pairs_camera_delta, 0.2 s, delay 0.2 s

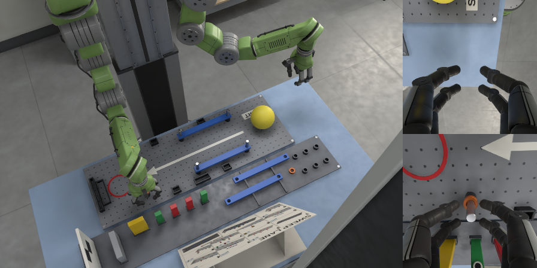R -206 235 1378, 5 52 85, 90 -39 18, 32, tips 18 -24 146, 18 24 146, -18 24 146, -18 -25 147. L 397 -237 1508, 5 52 86, -41 -77 49, 31, tips 18 24 147, 18 -24 146, -18 -24 146, -18 23 146. Base. Camera 1325, -5 -52 -85

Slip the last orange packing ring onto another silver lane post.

R: position x=-4 y=-20 z=-33 grip=-1 thumb thumb_x=+0 thumb_y=+0 thumb_z=+0 index index_x=+0 index_y=+0 index_z=+1 middle middle_x=+0 middle_y=+0 middle_z=+0 ring ring_x=+0 ring_y=-1 ring_z=+0 | L: position x=-3 y=+33 z=-13 rotation rx=+0.6 ry=+3.3 rz=+3.0 grip=-1 thumb thumb_x=+0 thumb_y=+0 thumb_z=+0 index index_x=+0 index_y=+0 index_z=+0 middle middle_x=+0 middle_y=+0 middle_z=+0 ring ring_x=+0 ring_y=-1 ring_z=+0 | base forward=+0 left=+0 turn_left=+0.0
